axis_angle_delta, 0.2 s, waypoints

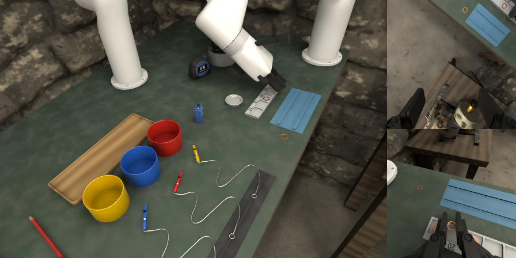R 226 119 40, 25 69 -68, 94 -35 0, 15. L 453 324 229, 6 -15 -99, -100 2 -7, 89. Camera 834 -130 470, -72 0 -69, 8 99 -9

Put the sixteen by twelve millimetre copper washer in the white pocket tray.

right position: 1.2 -1.2 1.3; rotation: -0.32 -0.01 -0.95 1.6; gripper: 1.2
left position: 0.0 0.0 0.0
